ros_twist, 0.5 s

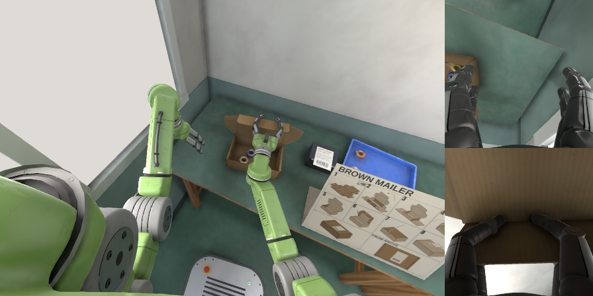R 682 -23 1017, 100 -1 7, 1 100 0, 39, tips 18 -28 146, 18 27 147, -18 27 147, -18 -27 147. L 488 286 994, 13 1 -99, -13 99 -1, 126, tips 19 74 147, 18 -74 147, -18 -74 147, -18 74 147. Base. Camera 103 20 1573, 57 16 -81, 26 -96 0

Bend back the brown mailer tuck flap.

right_twist: {linear: {x: 0.000, y: -0.002, z: 0.010}, angular: {x: 0.00, y: 0.41, z: 0.01}}
right_gripper: {position: 0.043}
right_thumb: {thumb_x: 0.000, thumb_y: 0.000, thumb_z: 0.000}
right_index: {index_x: 0.000, index_y: 0.000, index_z: 0.000}
right_middle: {middle_x: 0.000, middle_y: 0.000, middle_z: 0.000}
right_ring: {ring_x: 0.000, ring_y: 0.000, ring_z: 0.000}
left_twist: {linear: {x: 0.000, y: 0.000, z: 0.000}, angular: {x: 0.00, y: 0.00, z: 0.00}}
left_gripper: {position: 0.126}
left_thumb: {thumb_x: 0.000, thumb_y: 0.000, thumb_z: 0.000}
left_index: {index_x: 0.000, index_y: 0.000, index_z: 0.000}
left_middle: {middle_x: 0.000, middle_y: 0.000, middle_z: 0.000}
left_ring: {ring_x: 0.000, ring_y: 0.000, ring_z: 0.000}
cmd_vel: {linear: {x: 0.000, y: 0.000}, angular: {z: 0.000}}
